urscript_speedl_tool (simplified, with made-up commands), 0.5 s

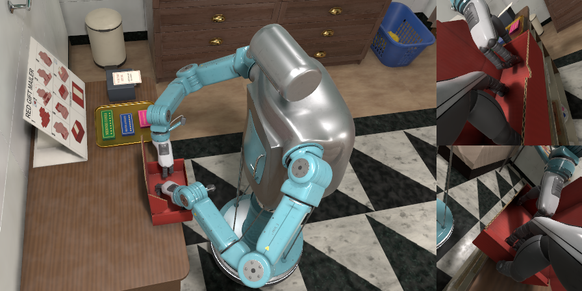R -88 1198 829, -3 99 17, 18 17 -97, 16, tips 16 30 123, 24 61 124, 4 62 123. L -59 1219 698, -2 100 1, 73 3 -69, 96, tips 16 10 122, 22 -106 124, 4 -107 125. Base. Camera 1234, 7 78 62, 100 -8 0

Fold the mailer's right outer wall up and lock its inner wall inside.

right: speedl(in_tool([0.000, -0.016, -0.083, 0.02, -0.01, 0.00]), a=5)
right: rq_move(197)
right: set_thumb([-0.002, 0.001, 0.001])
right: set_index([-0.004, 0.001, 0.000])
right: set_middle([0.000, 0.000, 0.002])
left: speedl(in_tool([0.000, 0.000, 0.000, 0.00, 0.00, 0.00]), a=5)
left: rq_move(25)
left: set_thumb([0.000, 0.000, 0.000])
left: set_index([0.000, 0.000, 0.000])
left: set_middle([0.000, 0.000, 0.000])
set_base([0.000, 0.000, 0.000])
